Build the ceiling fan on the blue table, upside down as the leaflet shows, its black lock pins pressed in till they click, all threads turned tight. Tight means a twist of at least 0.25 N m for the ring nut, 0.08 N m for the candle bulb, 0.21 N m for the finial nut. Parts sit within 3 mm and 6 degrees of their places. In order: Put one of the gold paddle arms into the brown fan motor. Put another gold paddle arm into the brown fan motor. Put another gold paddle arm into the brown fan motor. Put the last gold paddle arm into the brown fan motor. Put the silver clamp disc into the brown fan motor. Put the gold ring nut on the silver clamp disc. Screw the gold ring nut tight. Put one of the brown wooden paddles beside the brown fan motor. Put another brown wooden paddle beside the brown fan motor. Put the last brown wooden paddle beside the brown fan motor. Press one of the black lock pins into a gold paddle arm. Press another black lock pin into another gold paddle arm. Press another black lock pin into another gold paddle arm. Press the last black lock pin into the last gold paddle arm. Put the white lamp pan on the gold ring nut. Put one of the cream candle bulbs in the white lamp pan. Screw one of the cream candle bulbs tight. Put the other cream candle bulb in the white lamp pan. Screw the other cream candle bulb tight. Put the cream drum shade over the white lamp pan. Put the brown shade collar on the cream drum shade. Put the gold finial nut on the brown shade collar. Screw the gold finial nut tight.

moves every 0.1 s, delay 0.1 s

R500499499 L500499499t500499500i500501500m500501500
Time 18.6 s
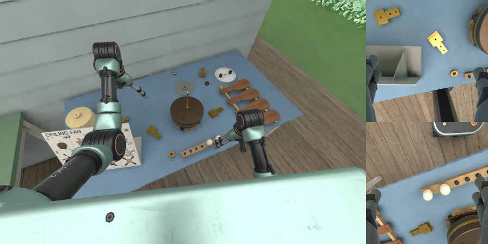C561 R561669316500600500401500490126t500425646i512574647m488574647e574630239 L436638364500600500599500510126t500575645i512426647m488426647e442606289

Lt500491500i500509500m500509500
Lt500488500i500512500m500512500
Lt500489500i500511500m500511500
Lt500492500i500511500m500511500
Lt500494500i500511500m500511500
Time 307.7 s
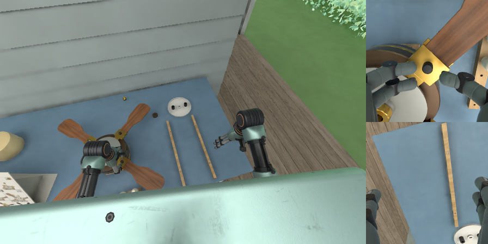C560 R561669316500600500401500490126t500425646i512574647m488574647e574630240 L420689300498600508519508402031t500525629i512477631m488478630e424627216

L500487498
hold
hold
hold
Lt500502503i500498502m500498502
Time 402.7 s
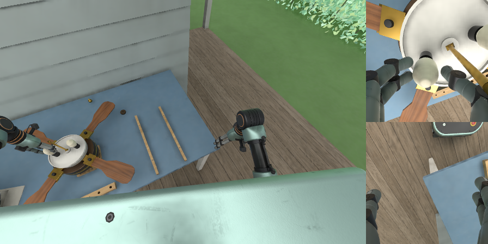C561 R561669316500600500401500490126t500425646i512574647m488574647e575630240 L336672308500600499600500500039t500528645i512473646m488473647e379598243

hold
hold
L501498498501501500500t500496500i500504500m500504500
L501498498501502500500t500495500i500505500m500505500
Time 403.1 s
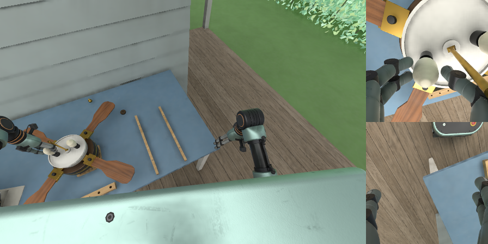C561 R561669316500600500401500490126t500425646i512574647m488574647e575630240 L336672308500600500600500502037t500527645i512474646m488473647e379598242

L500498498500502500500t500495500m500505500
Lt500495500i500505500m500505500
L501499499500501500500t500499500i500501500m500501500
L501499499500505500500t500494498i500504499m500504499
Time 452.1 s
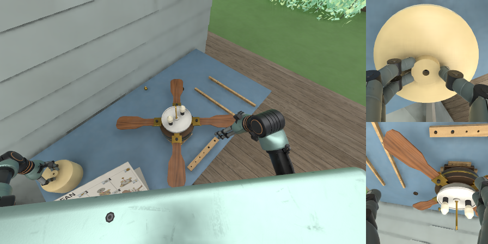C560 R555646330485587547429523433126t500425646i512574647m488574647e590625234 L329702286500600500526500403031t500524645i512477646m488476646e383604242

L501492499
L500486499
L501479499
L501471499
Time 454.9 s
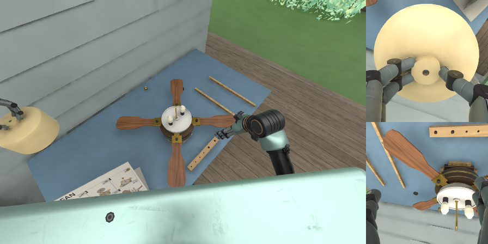C560 R556646330485587547429523433126t500425646i512574647m488574647e591625234 L347612315500600500465500406031t500524645i512477646m488476646e367575241

B505479500
B507471500
B508465500
B510459500
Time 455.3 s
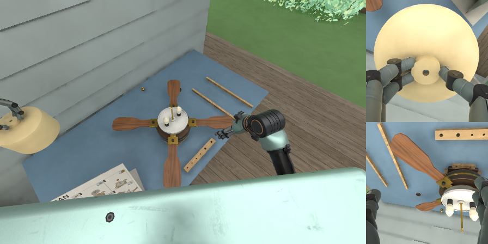C560 R556646331485587547429524433126t500425646i512574647m488574647e594624235 L348613315500600500465500406031t500524645i512477646m488476646e370576242

B511454500
B512448500
B512444500
B513441500
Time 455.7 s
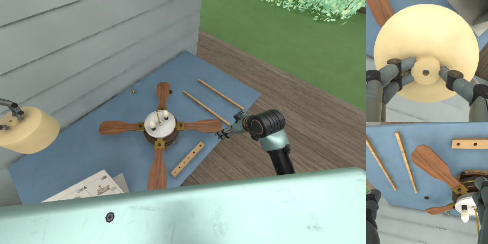C560 R556646330485587547429523433126t500425646i512574647m488574647e594625235 L348613315500600500465500406031t500524645i512477646m488476646e371575242

B514438500
B516432500
B516431501
B516432500
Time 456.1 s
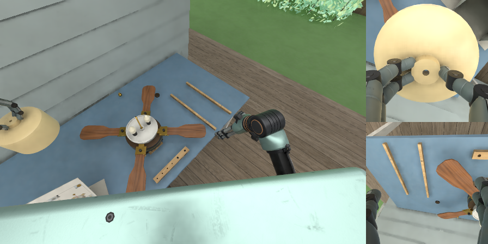C560 R556646330485587547429523433126t500425646i512574647m488574647e594625235 L348612315500600500465500406031t500524645i512477646m488476646e371576242

B516429500
B516430500
B515431500
B515434500
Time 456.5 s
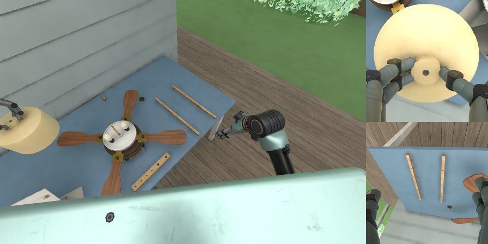C561 R555646330485587547429523433126t500425646i512574647m488574647e593625234 L347612315500600500465500406031t500524645i512477646m488476646e370575241

B515434500
B514439500
B513442500
B512448501
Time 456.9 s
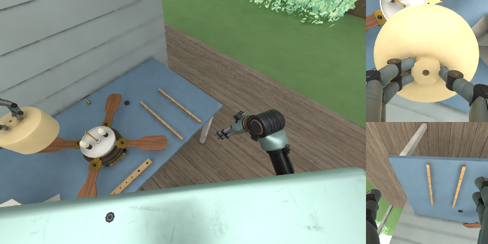C561 R555646330485587547429523433126t500425646i512574647m488574647e592625234 L347612315500600500465500406031t500524645i512477646m488476646e369575241

B511452500
B510459500
B508465500
B506471500
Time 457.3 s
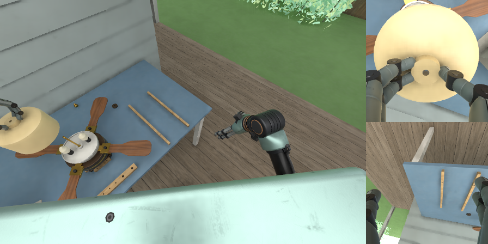C561 R555646330485587547429523433126t500425646i512574647m488574647e590625234 L347612315500600500465500406031t500524645i512477646m488476646e367575240

B505477500
B504484500
B502491500
hold
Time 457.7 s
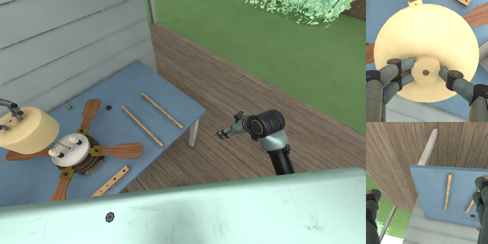C561 R555646330485587547429523433126t500425646i512574647m488574647e589625233 L347612315500600500465500406031t500524645i512477646m488476646e366575240

hold
hold
hold
hold
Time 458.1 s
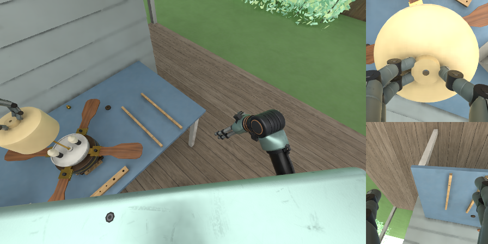C560 R556646330485587547429523433126t500425646i512574647m488574647e591625234 L347612315500600500465500406031t500524645i512477646m488476646e367575240

hold
L506508499
L507522499501500501500
L507535499
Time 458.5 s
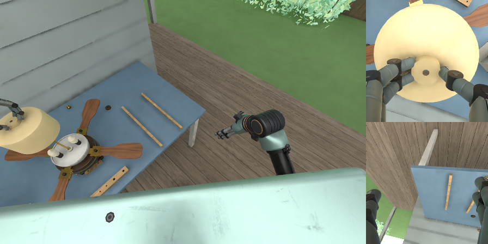C561 R555646330485587547429523433126t500425646i512574647m488574647e589625233 L348616315500600500465500406031t500524645i512477646m488476646e366576239

L505541499
L504540499
L502535499
L502529499
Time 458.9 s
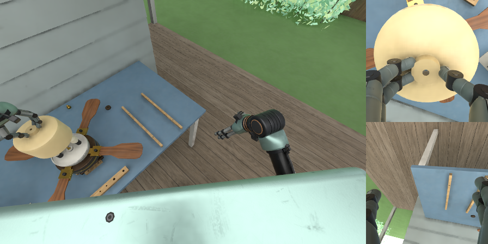C560 R556646330485587547429523433126t500425646i512574647m488574647e590625234 L350633315500600501465501406031t500524645i512477646m488476646e370585238

L502527499
L501523499
L501520498
L502510498
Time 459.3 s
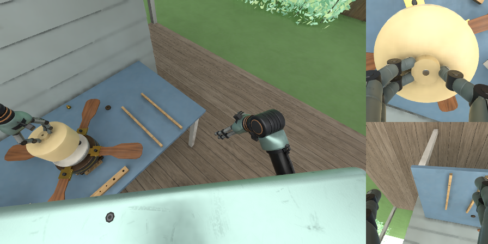C561 R555646330485587547429523433126t500425646i512574647m488574647e590625233 L349646315499600501465501406031t500524645i512477646m488476646e373591238

L502501498500499501500
hold
hold
hold
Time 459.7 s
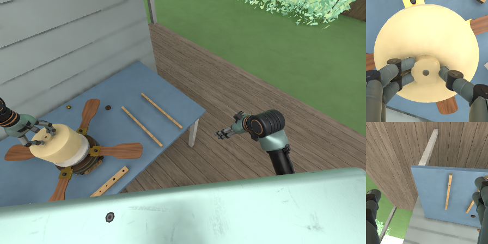C561 R555646330485587547429523433126t500425646i512574647m488574647e590625233 L350648315499600501466500406031t500524645i512477646m488476646e373591238

hold
L500498500
L499500500501501500500
L499502499
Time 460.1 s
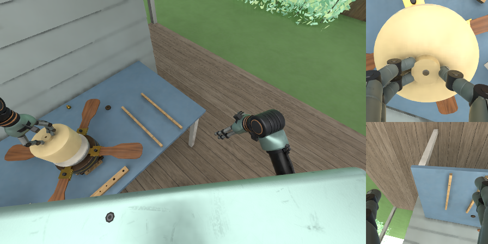C561 R555646330485587547429523433126t500425646i512574647m488574647e590625233 L349648315499600501466501406031t500524645i512477646m488476646e374591238

L500503498
L502503499
L502503499
L502503499
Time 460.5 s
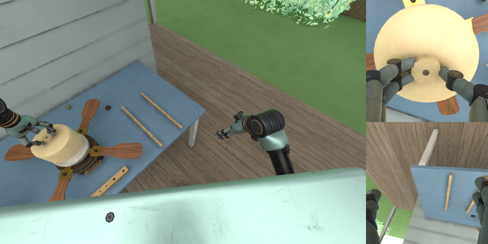C561 R555646330485587547429523433126t500425646i512574647m488574647e590625233 L349650315499600502465501406031t500524645i512477646m488476646e374593238

L501503499
L501504498
L501503499
L501503499
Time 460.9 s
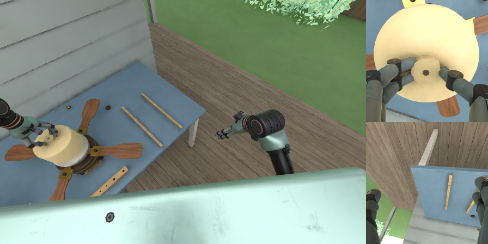C561 R555646330485587547429523433126t500425646i512574647m488574647e590625233 L349652315499600501465501406031t500524645i512477646m488476646e375594238

L502503499
L502504499
L501504499
L501503499
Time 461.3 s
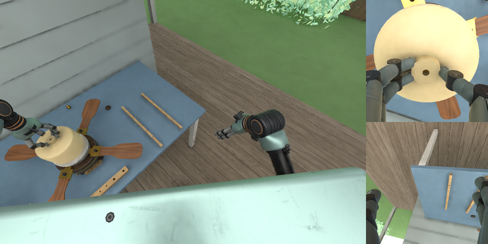C561 R555646330485587547429523433126t500425646i512574647m488574647e590625233 L349655315499600502465501406031t500524645i512477646m488476646e376595239

L501503499
L501502498
L502500499
hold
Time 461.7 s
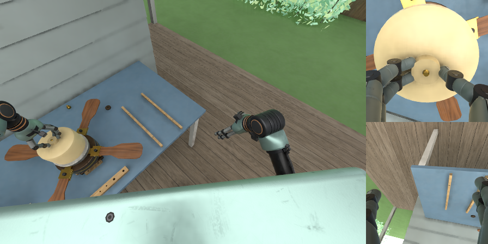C561 R555646330485587547429523433126t500425646i512574647m488574647e590625233 L349657315499600502465501406031t500524645i512477646m488476646e377596239

hold
hold
L501498498
L501499498500499500500
L501500498
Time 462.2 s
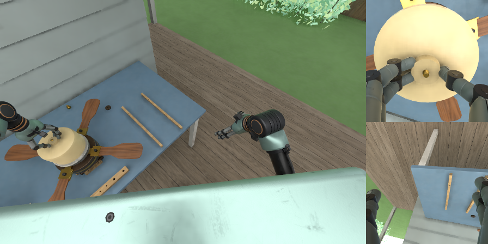C561 R555646330485587547429523433126t500425646i512574647m488574647e590625233 L349657315499600501466501406031t500524645i512477646m488476646e377596239

L501502499
L501503499
L501503499
L501502499
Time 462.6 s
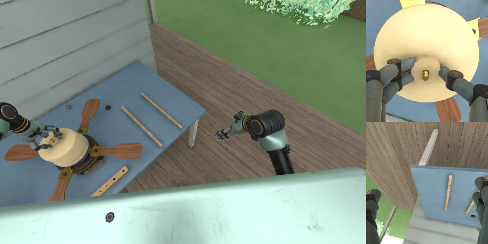C561 R555646330485587547429523433126t500425646i512574647m488574647e590625233 L349659315499600501466501406031t500524645i512477646m488476646e377597239

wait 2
L501499499t500483494i500514495m500515495
Lt500493498i500506498m500506498
Lt500501500i500499500m500499500
Lt500502500i500498500m500498500
Lt500503500i500497500m500497500
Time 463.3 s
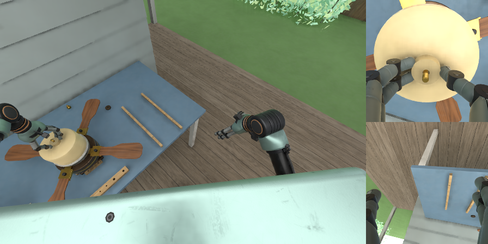C560 R555646330485587547429523433126t500425646i512574647m488574647e590625234 L349660315499600501466501406035t500526645i512475646m488474646e377597240

Lt500503500i500496500m500496500
Lt500509500i500491500m500491500
hold
Lm500495500
hold
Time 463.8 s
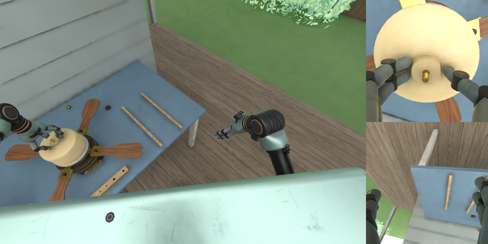C561 R555646330485587547429523433126t500425646i512574647m488574647e590625234 L349660315499600501466501406051t500534645i512467646m488466646e378597240

hold
L501498499
L501497499
L501495499
L501494499
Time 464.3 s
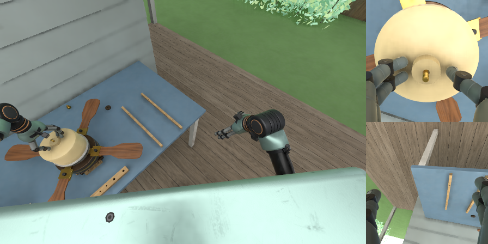C561 R555646330485587547429523433126t500425646i512574647m488574647e590625233 L349659315499600501466501406053t500536645i512466646m488465646e377597239

L501488499
L501479498
L501475498
L501477498
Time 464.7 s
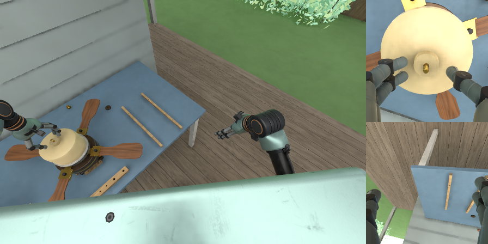C561 R555646330485587547429523433126t500425646i512574647m488574647e590625233 L349652315499600502466501406053t500536645i512466646m488465646e374593238

L502485499
hold
hold
hold
Lt500502501i500498501m500498501
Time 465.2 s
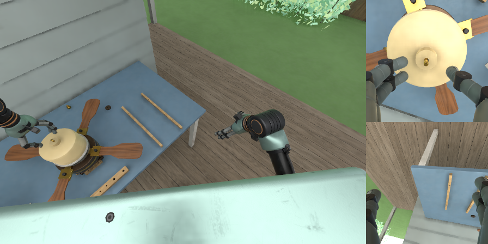C561 R555646330485587547429523433126t500425646i512574647m488574647e590625233 L349649315499600501466501406053t500536645i512466646m488465646e373591238

Lt500510503i500490502m500491502
Lt500521504i500477503m500477503
Lt500530501i500472501m500470501
Lt500527498i500475499m500471498
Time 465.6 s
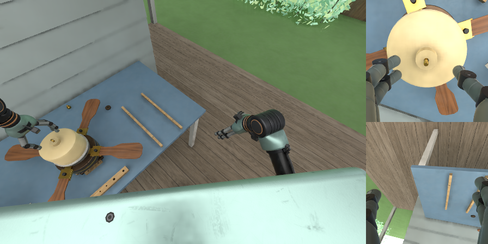C560 R555646330485587547429523433126t500425646i512574647m488574647e590625234 L349649315499600501466501406095t500556649i512445650m488444650e373591238

Li500481497
Lt500510497
Lm500497499
Lt500502499
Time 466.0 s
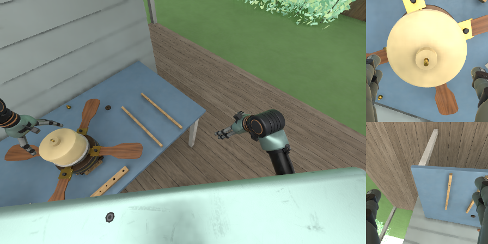C561 R555646330485587547429523433126t500425646i512574647m488574647e590625233 L349649315499600501466501406126t500575646i512426647m488427647e373591238

L500494499t500491500i500506499m500506499
L500484499t500487500i500512499m500512499
L500472499t500488500i500511500
L501463499t500492500i500511500m500511500
